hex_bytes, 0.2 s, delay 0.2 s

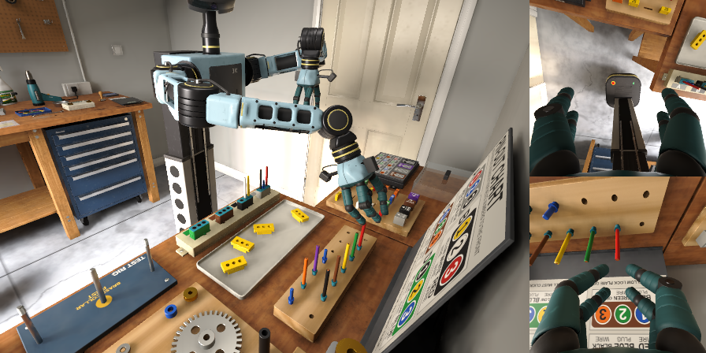R 246 344 499, 41 82 -39, 69 0 73, 21, tips 19 -19 131, 19 18 131, -19 19 131, -19 -18 131. L 152 220 964, 0 100 0, -48 0 -88, 112, tips 19 66 131, 19 -66 131, -19 -66 131, -19 66 131. Base. Camera 482, 1 46 89, 100 -2 0

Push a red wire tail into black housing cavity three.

87B7FC8AF800800800D09800800800800800800800800800800800800800800800800800800000800800800800800800800800800800800800800800800
